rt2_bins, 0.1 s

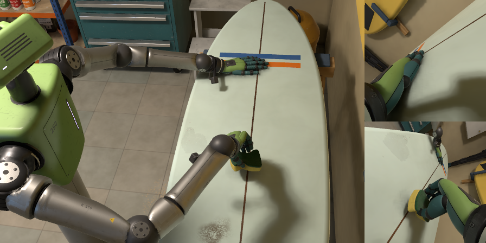R 616 88 958, 39 5 -92, -12 99 0, 34, tips 16 16 126, 21 66 126, 4 65 126, -13 64 122, -28 58 109. L 637 592 832, 44 11 -89, -86 -22 -45, 29, tips 50 -105 74, 27 -144 96, 5 -154 101, -17 -145 97, -39 -123 85. Camera 625 -769 2075, -14 66 -73, 99 10 -10

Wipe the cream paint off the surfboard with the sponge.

0 142 114 128 128 127 122 205 128 128 128 128 128 128 128 128 128 128 128 128 128 128 128 128 128 128 128 128 128 188 128 128 128 128 128 128 128 128 128 128 128 128 128 128 128
